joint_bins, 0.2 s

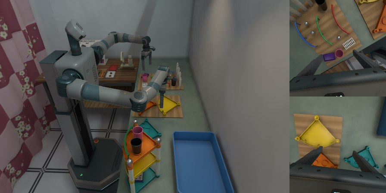R joints 80 6 -80 81 79 -97 74, 622 65 155, 0 0 -100, 0 -100 0, 128. L joints 9 88 -7 111 87 -91 2, 441 577 183, 3 0 -100, -34 -94 -1, 128. Torso joints 753. Base. Camera 668 -1091 1031, -12 80 -59, 99 14 -2

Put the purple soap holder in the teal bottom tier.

128 128 128 128 128 128 128 255 121 118 140 122 120 122 88 255 128 128 128 128
